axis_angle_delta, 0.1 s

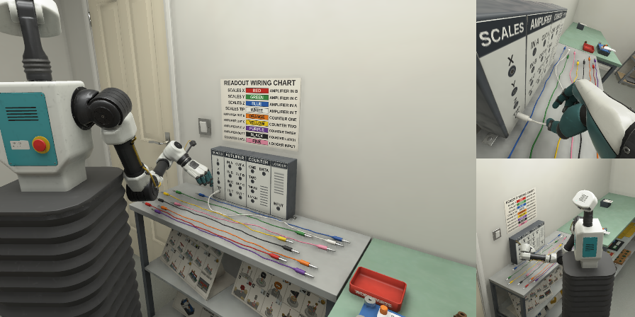R 438 -392 111, 26 -29 -92, -60 -80 8, 11, tips 15 28 124, 15 66 125, 6 43 72, -10 41 64, -22 39 59. Base. Camera -823 -589 595, 96 4 -28, 4 -100 -2

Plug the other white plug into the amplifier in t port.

position: -1.5 -0.3 0.9; rotation: 0.00 0.73 0.69 13.8; gripper: 1.1; thumb: 0.0 0.0 0.0; index: 0.0 0.0 0.0; middle: 0.0 0.0 0.2; ring: 0.0 -0.1 0.1; little: 0.1 0.0 0.0
base: 0.0 0.0 0.0
